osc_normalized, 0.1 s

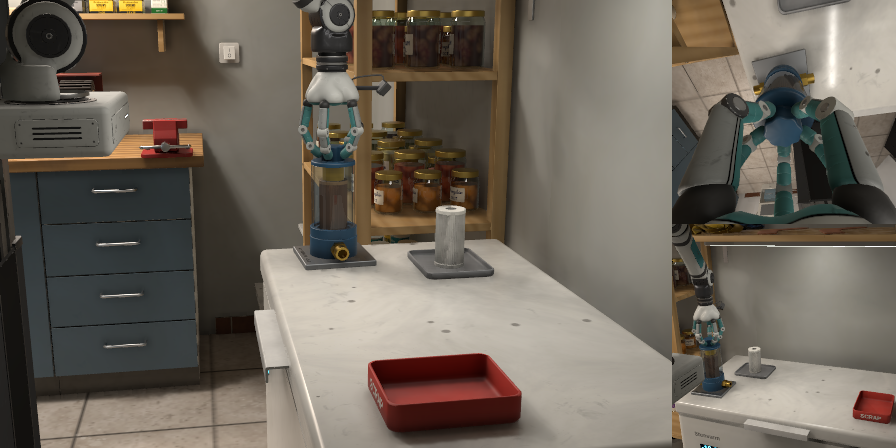R 549 129 218, 0 0 -100, -89 -46 0, 38, tips 0 -30 146, 27 -9 146, 15 21 147, -15 21 147, -27 -9 147. Base. Camera 315 -1400 445, 15 96 -23, 99 -16 0

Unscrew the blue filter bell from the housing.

[0.000, 0.000, 0.000, 0.000, 0.000, 0.000, 0.74, 0.000, 0.053, -0.043, -0.066, 0.021, -0.070, -0.041, -0.053, -0.071, 0.041, -0.053, -0.071, 0.072, 0.021, -0.070, 0.000, 0.000, 0.000]
